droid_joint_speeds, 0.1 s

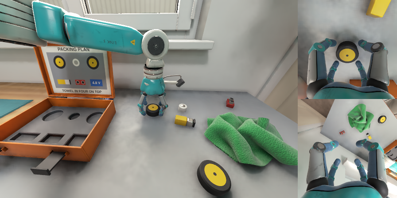R joints 99 52 -57 72 98 -115 -45, 524 -246 388, 0 0 -100, 0 100 0, 59, tips 0 -36 123, 36 0 123, 0 36 123, -36 0 123. L joints 73 27 -77 85 -106 81 -55, 464 70 24, 1 0 -100, -59 -80 0, 72, tips 0 43 123, 43 0 123, 0 -43 123, -42 0 124. Torso joints 389. Base. Head 12 33. Camera 165 19 261, 82 18 -55, 21 -98 0

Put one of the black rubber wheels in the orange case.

[0.00, 0.00, 0.00, 0.00, 0.00, 0.00, 0.00, 0.53, 0.000, 0.000, 0.000, 0.000, 0.000, 0.000, 0.000, 0.000, 0.000, 0.000, 0.000, 0.000, 0.00, 0.00, 0.00, 0.00, 0.00, 0.00, 0.00, 0.51, 0.000, 0.000, 0.000, 0.000, 0.000, 0.000, 0.000, 0.000, 0.000, 0.000, 0.000, 0.000, 0.000, 0.000, 0.000, 0.00, 0.00, 0.00]
